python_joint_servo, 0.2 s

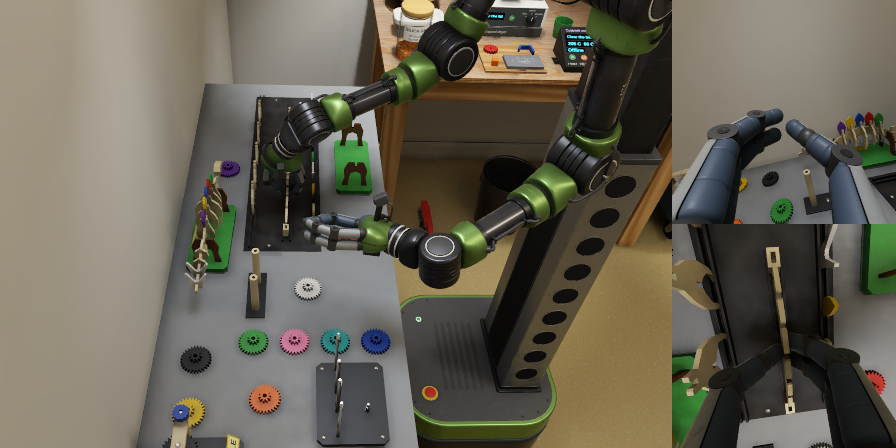R joints -28 20 63 -28 -57 -145, 576 -30 925, -8 -17 -98, -100 2 8, 0, tips 0 -7 145, 12 9 146, -12 9 147. L joints 32 -17 100 85 -72 -25, 524 282 1128, 99 -6 12, -1 -94 -34, 3, tips 0 11 146, 12 -10 147, -12 -10 147. Torso joints 830. Base. Camera 549 1067 1945, -6 -69 -72, -100 4 5
right.servo_j([-0.480, 0.348, 1.093, -0.494, -0.991, -2.534])
right.gripper.move(0.000)
right.move_thumb(0.000, -0.007, 0.145)
right.move_index(0.012, 0.009, 0.146)
right.move_middle(-0.012, 0.009, 0.147)
left.servo_j([0.563, -0.297, 1.753, 1.477, -1.263, -0.428])
left.gripper.move(0.003)
left.move_thumb(0.000, 0.011, 0.146)
left.move_index(0.012, -0.010, 0.147)
left.move_middle(-0.012, -0.010, 0.147)
torso.move(0.830)
base.move(0.000, 0.000, 0.000)

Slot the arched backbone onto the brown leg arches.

right.servo_j([-0.482, 0.345, 1.106, -0.491, -1.003, -2.539])
right.move_thumb(0.000, 0.021, 0.128)
right.move_index(0.012, -0.013, 0.134)
right.move_middle(-0.012, -0.017, 0.133)
left.move_thumb(0.000, 0.010, 0.146)
left.move_index(0.012, -0.009, 0.147)
left.move_middle(-0.012, -0.009, 0.147)
